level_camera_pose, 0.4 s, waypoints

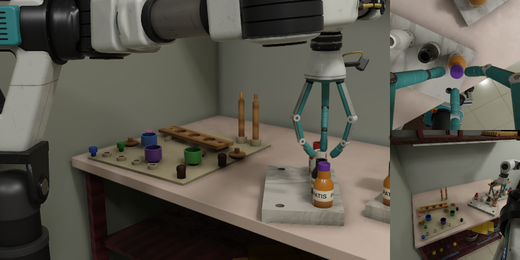R 251 321 1013, 1 100 0, -27 0 -96, 34, tips 0 -23 199, 20 12 199, -20 11 199. Base. Camera 467, -1 26 97, 100 3 0
R563580503501600500473500404034t500500500i500500500m500500500 B500500500

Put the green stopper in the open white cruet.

R536579530500600500506500400037t500498500i502501500m498501500
